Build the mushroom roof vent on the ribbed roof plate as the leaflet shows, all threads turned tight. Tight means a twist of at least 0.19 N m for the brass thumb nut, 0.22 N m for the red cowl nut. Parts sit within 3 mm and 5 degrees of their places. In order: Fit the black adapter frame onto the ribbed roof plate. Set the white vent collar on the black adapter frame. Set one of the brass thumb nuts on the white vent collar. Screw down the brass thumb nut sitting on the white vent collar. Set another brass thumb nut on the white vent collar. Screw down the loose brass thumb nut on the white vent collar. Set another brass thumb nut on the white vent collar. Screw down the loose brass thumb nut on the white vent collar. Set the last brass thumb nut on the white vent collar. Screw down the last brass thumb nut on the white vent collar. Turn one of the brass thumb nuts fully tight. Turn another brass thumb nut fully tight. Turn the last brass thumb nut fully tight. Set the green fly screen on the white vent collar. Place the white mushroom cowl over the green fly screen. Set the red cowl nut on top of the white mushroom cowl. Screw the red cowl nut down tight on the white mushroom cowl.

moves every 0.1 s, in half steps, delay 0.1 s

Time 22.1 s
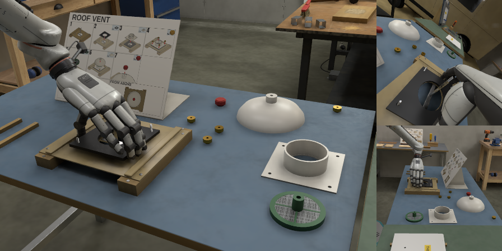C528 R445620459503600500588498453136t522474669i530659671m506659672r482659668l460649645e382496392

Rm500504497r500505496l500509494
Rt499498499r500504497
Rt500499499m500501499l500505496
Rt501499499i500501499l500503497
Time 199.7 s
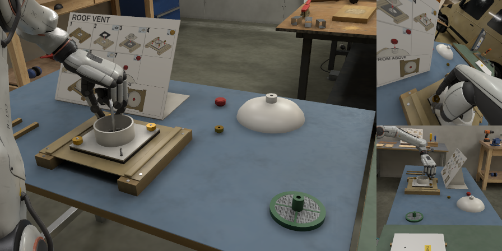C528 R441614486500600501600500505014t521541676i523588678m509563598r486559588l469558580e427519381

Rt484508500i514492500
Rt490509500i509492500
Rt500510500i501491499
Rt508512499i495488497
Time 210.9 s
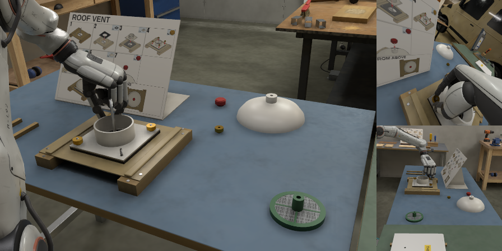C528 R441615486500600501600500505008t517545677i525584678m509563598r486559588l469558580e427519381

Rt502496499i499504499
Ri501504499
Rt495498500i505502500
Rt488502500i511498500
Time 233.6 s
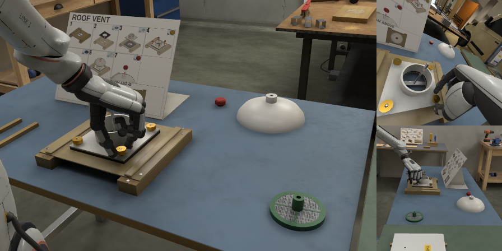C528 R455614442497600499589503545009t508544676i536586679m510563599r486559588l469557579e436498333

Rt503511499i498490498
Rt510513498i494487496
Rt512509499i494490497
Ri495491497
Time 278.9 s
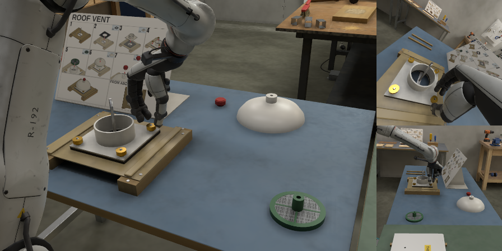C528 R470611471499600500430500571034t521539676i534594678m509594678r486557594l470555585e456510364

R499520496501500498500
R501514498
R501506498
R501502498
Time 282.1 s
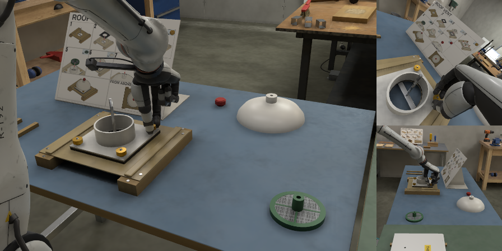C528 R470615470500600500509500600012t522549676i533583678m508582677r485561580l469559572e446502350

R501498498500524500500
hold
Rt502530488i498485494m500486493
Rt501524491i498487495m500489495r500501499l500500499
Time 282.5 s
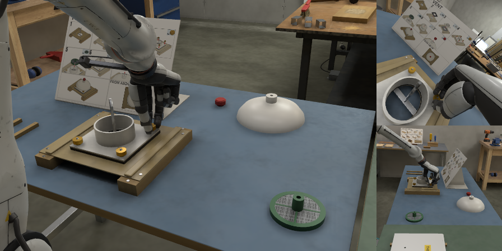C528 R470615470500600501522499597012t522549676i534583678m509582678r485561580l469559572e444502349

Rt502528490i497486495m499487494
R501498498498508499500t501523492i497489496m499490495
R501498498498520499500t501524491i497488496m499489495
R501498498500528500500t502526490i498487495m500488494
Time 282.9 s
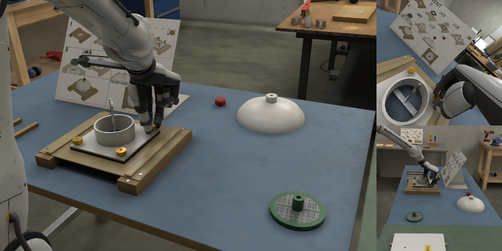C528 R470615470500600500526500596012t521549676i534583678m508583678r486562579l468559572e444502349

R501496498501530498500t502524492m500488495
R502496499501528498500t503528490i497486495m500487494
Rt504531488i496485494m499485493
Rt504533487i496484494m499484492l501500501
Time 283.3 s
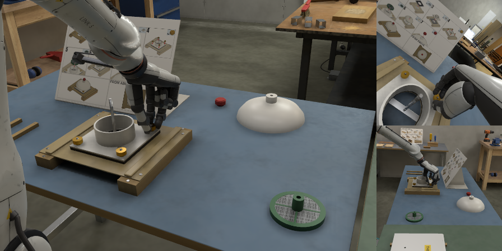C528 R470615470500600500545500589012t521549676i534582678m509583678r486562579l468559572e442502349

R502496499500502500500
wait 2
Rt503520493i498490497m500490496
Rt500504499i500498499m500498499
Rt500499500i500501500m500501500l499500500
Rt500499500i500502500m500501500l499500500
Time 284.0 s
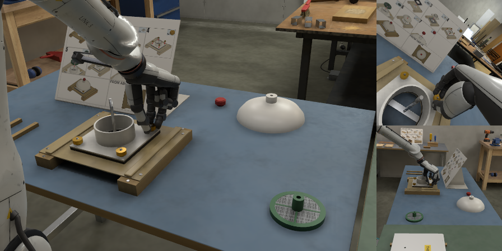C528 R470615470500600500546500589013t521548676i534583678m509583678r486562579l469559572e442502349

Rt500499500m500501500l501500500
Rl501500500
Rt500497499i499503499m500504499
R501496498t500492500i499510500m500509500r500497506l500500504
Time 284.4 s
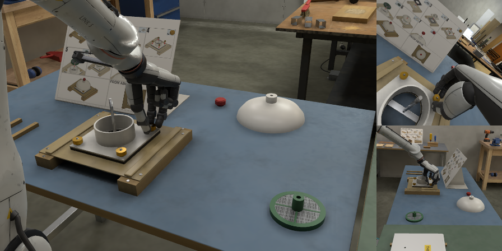C528 R470615470500600500546500589019t521545676i534586678m509585678r486562579l468559572e442502349

R501492498t500492500i499511500r500496508l501497507
R501488496t500496501i500506501r500498505l502496507
R501486496m500502500r500497505l502498506
R501488498t501501500i501499500r500497505l500501504
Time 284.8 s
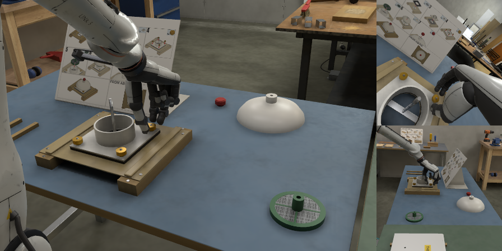C528 R470613470500600500546500589035t521538677i533595678m509593678r486558586l469556579e442502349

R501492498l500501504
R499494498r500500503
Rr500501502
R501498498r500501502l501499501
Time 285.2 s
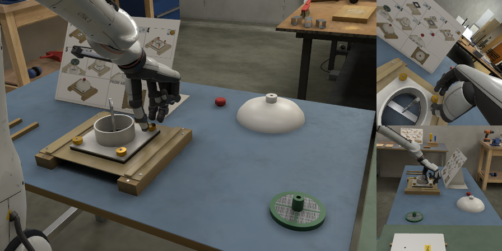C528 R470612470500600500546500589034t521539676i534594678m509594678r486556592l469557583e442501348

Rr500501502
R501498498500494500500
R501498498500480500500
R501498498500470500500
R501498498500466500500
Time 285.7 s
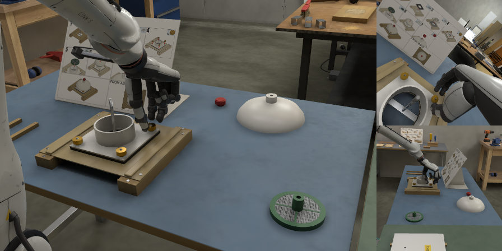C528 R470612470500600500540500592034t521539676i534594678m509594678r486557594l470556584e442501348

R501498498499468502500
R502498499499468502500
R502498499501466502500
R501500496501464502500
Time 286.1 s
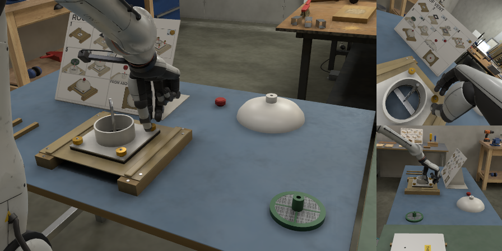C528 R470612470501600499517501599034t521539676i534594678m509594678r486557594l470556584e444502349

R501498496501464502500
R501498498500464500500
R500498500499464502500
R501500498499464502500
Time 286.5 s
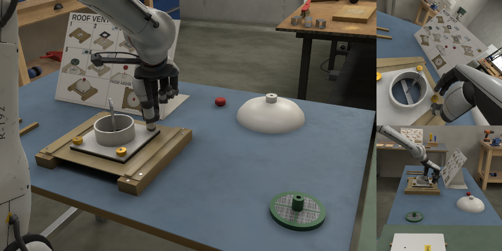C528 R470612470501600500489500599034t521539676i534594678m509594678r486557594l470556584e447503351

R502496499501462502500
R501498498501462502500
R501498498499464502500
R501500498499464502500
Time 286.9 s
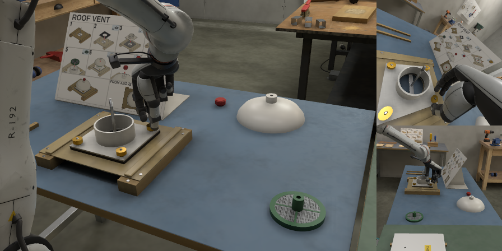C528 R470612471501600500462500592034t521539676i534594678m509594678r486557594l470556584e451505355

R502498499499464502500
R503498497499464502500
R501498496499464502500
R501500498499474502500
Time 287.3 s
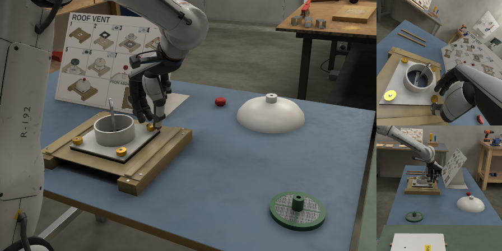C528 R470612471501600500438500579034t521539676i534594678m509594678r486557594l470556584e455508361

hold
hold
hold
R499510498
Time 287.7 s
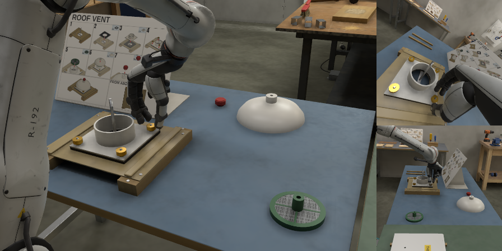C528 R470612471500600500429500571034t521539676i534594678m509594678r486557594l470556584e456510364

R499520498t500502500i500498500m500497500
R499516496t500504500i500495500m500495500
Rt500504500m500495500
R501498498501500498500t500504500i500495500m500495500
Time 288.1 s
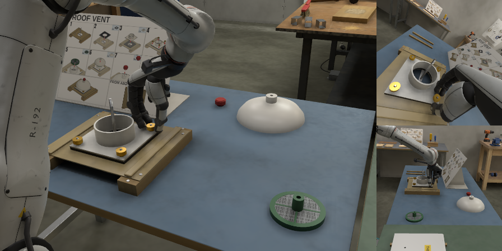C528 R470615470500600500430500571030t522541676i534592678m509592678r486557594l470556584e457510365

Rt500503500i500495500m500495500
Rt500503500i500495500m500495500
Rt500504500i500495500m500495500
Ri499500500m500499500
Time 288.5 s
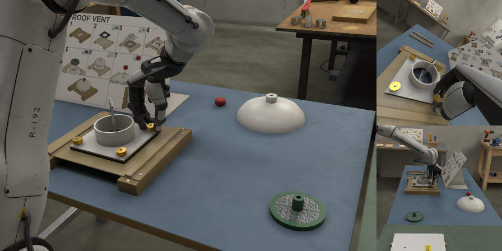C528 R470615470501600500430500571020t522545676i534586678m509586678r486557594l470556584e457510365

Rt500505498i499497498m500497498r500500499
Rt501519494i498490497m500491496r500501496l501500497
Rt503530488i498484494m499484492r500500496
R501496498t503533487i497483494m499483492r500500496l501501496
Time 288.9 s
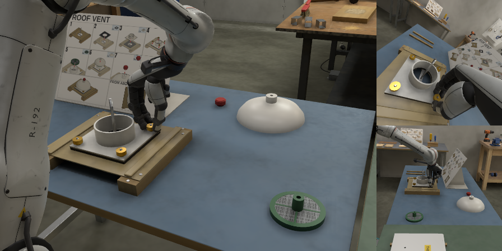C528 R470615470501600500430500571015t522548676i534585678m509584678r486557591l470556583e457510365

R501496498500502500500t504533487i497483494m499483492r500500496l501501496
R501496498500514500500r500500496
R501496498500528500500r500501496l500501497
R501496498500536500500r500501496l500501497
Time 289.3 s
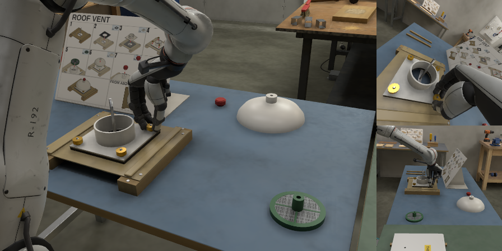C528 R470615470500600500435500576014t521548676i534584678m509583677r486557586l470557578e456510364

R501496498500538500500
R499496498502536499500r499501496l500501497
R499496498502536499500
R501496498501536498500t507532488r499501497l500501497
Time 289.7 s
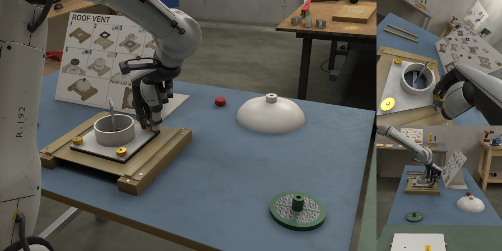C528 R470615470500600500458500591012t519549675i535582677m509583677r486558582l469558574e453506359

R501496498501536498500r500502498
R501496498501536498500
R501496498501536498500t509532487r500502499
R501496498501536498500
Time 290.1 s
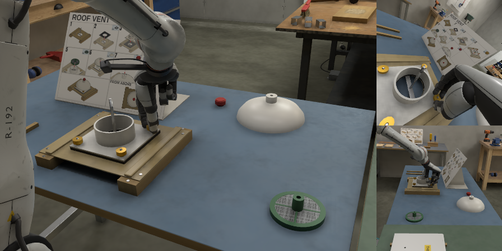C528 R470615470499600500488500599012t518549675i535582677m509583677r486560579l469559572e448503353

R501496498501536498500
R502496499499536498500t510532487i496485494
R502496499499534498500
R502496501501522498500
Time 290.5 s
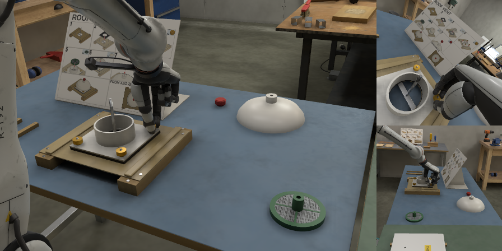C528 R470615470500600499511501599011t518550675i535582677m509583677r486560579l469559572e445502350

Rt511532488
R502496499
R502496499500502500500t512532487
hold
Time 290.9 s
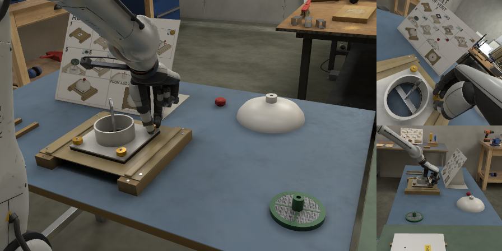C528 R470615470500600500517500599011t518549675i535581677m509583677r486560579l469559572e444502350

hold
R502496499500514500500
R502496499500526500500t512533487i496485494
R502496499500532500500
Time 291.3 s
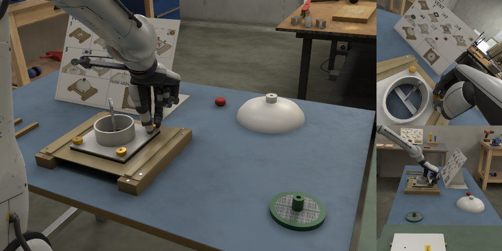C528 R470615470500600500523500597011t519549675i535581677m509583677r486560579l469559572e444502349

R502496499500534500500
R502496499501522498500
R502496499499510498500
Rt513533487
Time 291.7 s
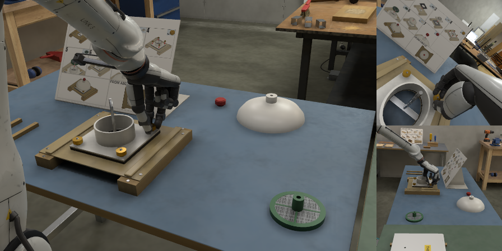C528 R470615470500600500540500592011t519549675i534581677m509583677r486560579l469559572e443502349

R504496499500502500500
hold
hold
R502496499500508500500
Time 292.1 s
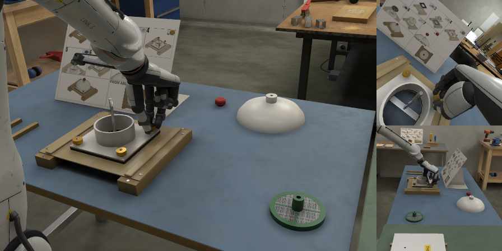C528 R470615470500600500540500592012t520549676i534581677m509583677r486560579l469559572e442502349

R502496499500512500500
R502496499500510500500
Rt514533486i496485494
hold
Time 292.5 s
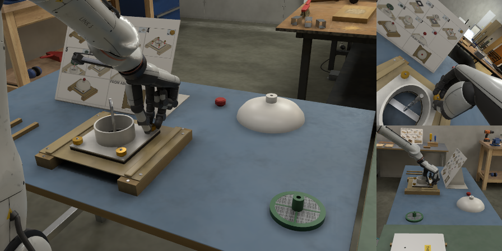C528 R470615470500600500544499590012t520549676i534581677m509583677r486560579l469559572e442502349

hold
R501498498500500500500
hold
hold
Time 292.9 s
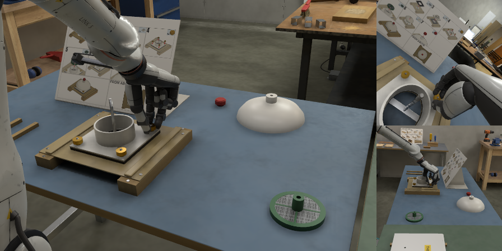C528 R470615470501600501544499590012t522549676i534581677m509583677r486560579l469559572e442502349

hold
Rt507520493i497491496m499490495
Rt501504499i500498499m500498499
Rt500499500i500501500m500501500
Rt500499500i500502500m501501500
Ri500501500
R503494497500502500500t501500500i500501500m500501500
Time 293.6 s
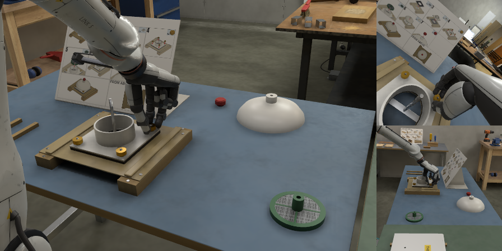C528 R470615471501600500544499590016t521546676i534583677m509585678r486560579l469559572e442502349

R503490497498504499500t501495500i500506500m500507500r500499502l500499502
R502486499t501491500i500511501m500511500r500496504
R501488498t500492500i499511500m500508500r500498509l501497507
R501488498t499497500i499505500m500503500r500499506l501498505
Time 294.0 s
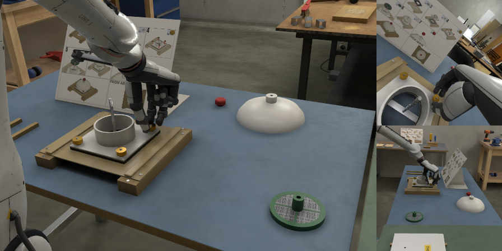C528 R470613471501600500546500589028t522542676i535590677m509591678r486559581l469558574e442502349

R501490498i499500500r500500504l502497505
Rr500500503l501498504
hold
Rr500500503
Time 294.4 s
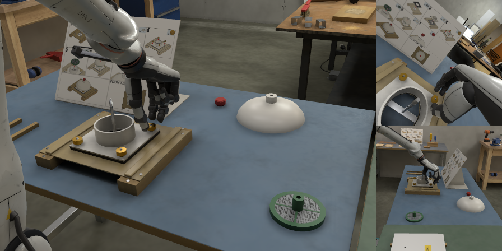C528 R470612471501600500546500589035t521538676i533594678m509594678r486557589l470555580e442501348

Rr500500503l500501502
R499488498502498501500r500500503
R497462497502496501500l500501502
R493440494500490500500
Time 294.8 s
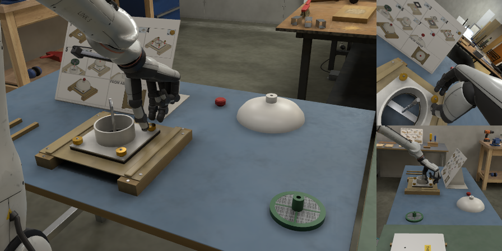C528 R470611471501600500545500589034t521538676i533594678m509594678r486557592l470555583e442501348

R486436492500476500500r500500501
R478446490500466500500
R474448490502464501500
R469448491501464502500
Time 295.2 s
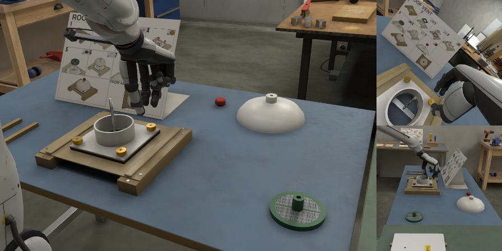C528 R467599469501600500531499595034t521538676i533594678m509594678r486557594l470555585e441500341

R470450489501464502500
R468452489501464502500
R465456486499464502500
R460458487499462502500
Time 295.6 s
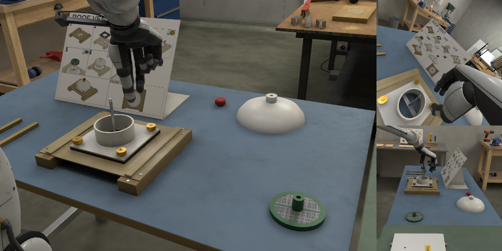C528 R460589467501600502504498600034t521538676i533594678m509594678r486557594l470555585e440499336

R456464485501462502500
R451474484501462502500
R447488483499464504500
R447504483499464504500
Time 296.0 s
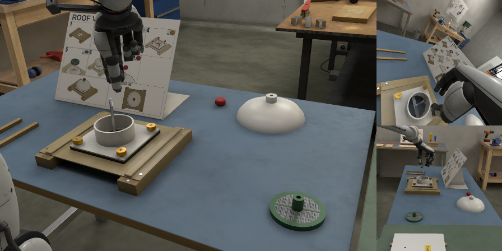C528 R451581464501600503476497597034t521539676i533594678m509594678r486557594l470555585e439498333

R451520484499464502500
R455530483501462502500
R459538484501464504500
R463546485499464504500
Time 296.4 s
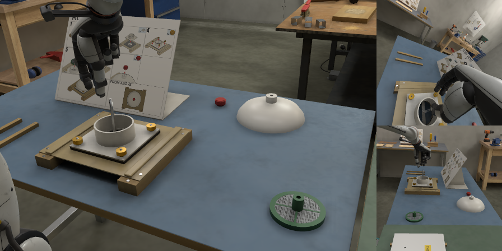C528 R440584461500600504451497587034t521538676i533594678m509594678r486557594l470555585e439499335

R466550486499464504500
R468550489499462504500
R470550489499464502500
R474550490499464502500
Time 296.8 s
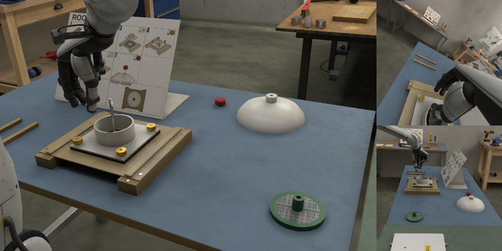C528 R431596459498600503426496568034t521539676i533594678m509594678r486557594l470555585e441500343

R476552489499464504500
R482550491499468504500
R490544493499480502500
R495534496499490502500
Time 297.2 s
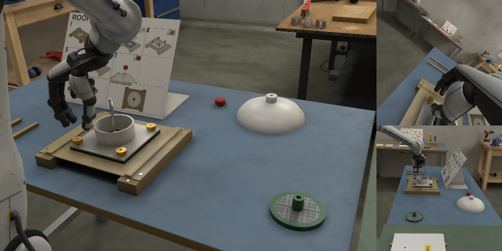C528 R427605457496600502413495549034t521538676i533594678m509594678r486557594l470555585e442502351

hold
R501502498
hold
hold
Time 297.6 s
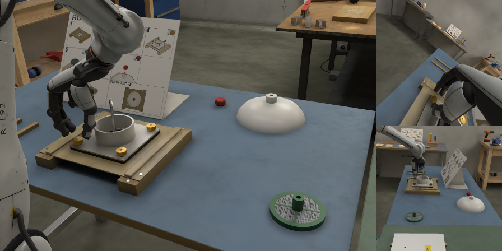C528 R426610457495600502411495545034t521539676i533594678m509594678r486557594l470555585e443503354

R501510496502500499500
R499520496
R499522496
R501516498
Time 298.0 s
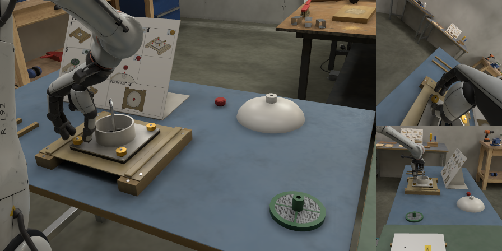C528 R426613457496600503411495545034t521539676i533594678m509594678r486557594l470555585e443503354

R501508498
hold
hold
Rt500501500i500498500m500498500
Rt500503500i500496500m500495500
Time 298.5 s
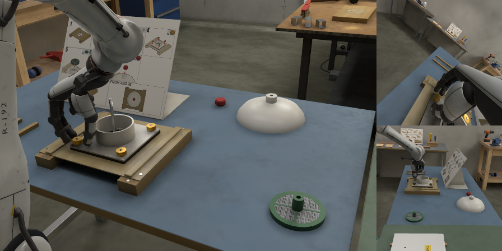C528 R426615457496600503411495545034t521539676i533594678m509594678r486557594l470555585e443504356

Ri500496500
Rt500503500i500496500m500495500
Rt500503500i500496500m500495500
Ri500496500m500495500
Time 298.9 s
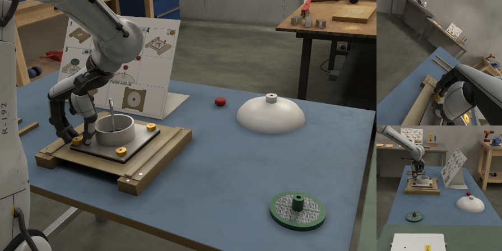C528 R426615457496600503411495545026t521542676i533589678m509588678r486557594l470555585e443504355

Rt500503500i500496500m500495500
Rt500503500i500496500m500501500
Rt500503500i500495500
R503498497t500503501i500501500m500501500
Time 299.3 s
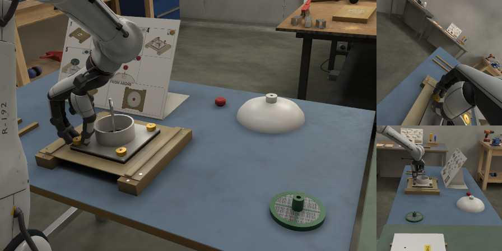C528 R426615457496600503411495545019t521545676i534585678m509586678r486557594l470555585e443504355

Rt500504499i499497499m500496499
Rt502517495i498490496m499490496r500500496l501501497
Rt503528489i497483494m499485493l501501496
Rt502523492i498485495m499487495r500500496
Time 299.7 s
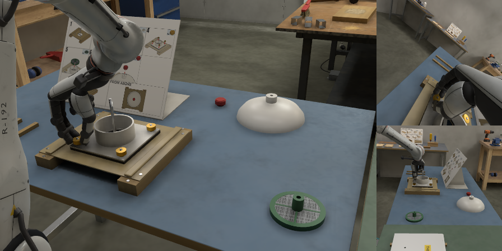C528 R426615457496600503411495545015t522548676i534584678m509585678r486557592l470556583e443504355

R501496498500504500500r500500496l501501496
R501496498500516500500t502524491i497484494m500487494r500500496
R501498498500530500500t503528489i496483494m500486493r500500496l500501497
R501498496502536501500t503532487i496482493m500485493r500501496l500501497
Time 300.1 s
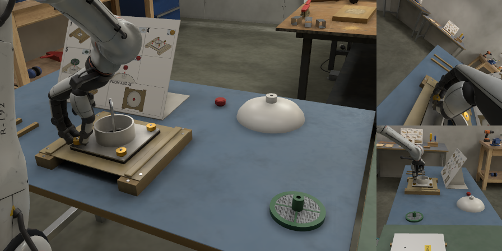C528 R426615457496600503415495553013t521549676i534583678m509584677r486557587l470557578e443503354

R501496496502538501500r499501496l500501497
R501496498502538499500t505531488r499501496l500501497
R501496498501538498500m499484493r499501497l500501497
R502496499501538498500
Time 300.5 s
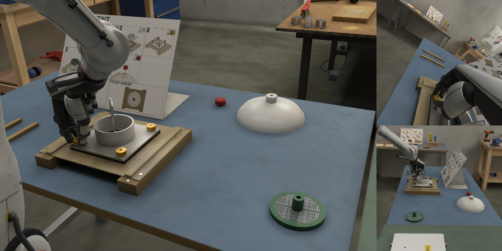C528 R426615456497600504434495575012t517550675i534581677m509584678r486558582l469559574e441501346

R502496499502538499500t510531488r500502498
R502496499502540499500
R502496499502538499500
R502498499501536498500t512531488m499483492r500502499
